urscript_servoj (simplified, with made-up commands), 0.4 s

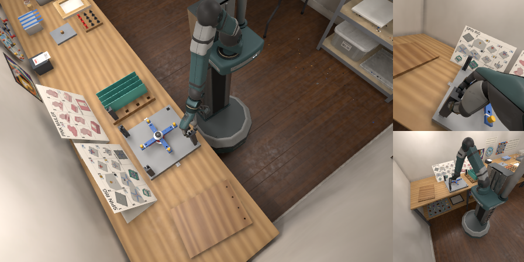R joints 66 30 131 -21 32, 287 -429 960, 34 3 -94, -1 -100 -3, 12, tips 16 28 124, 16 65 125, 7 45 62. Torso joints 722. Base. Camera 772 -633 2100, -38 19 -90, 58 81 -8
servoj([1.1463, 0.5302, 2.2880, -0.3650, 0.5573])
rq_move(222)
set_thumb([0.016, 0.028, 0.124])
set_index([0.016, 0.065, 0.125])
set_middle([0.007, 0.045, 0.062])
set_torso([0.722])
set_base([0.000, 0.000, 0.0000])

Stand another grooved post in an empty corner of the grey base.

servoj([1.1441, 0.5798, 2.2820, -0.4129, 0.5597])
rq_move(255)
set_thumb([0.016, 0.039, 0.121])
set_index([0.017, 0.054, 0.122])
set_base([0.000, 0.000, -0.0004])
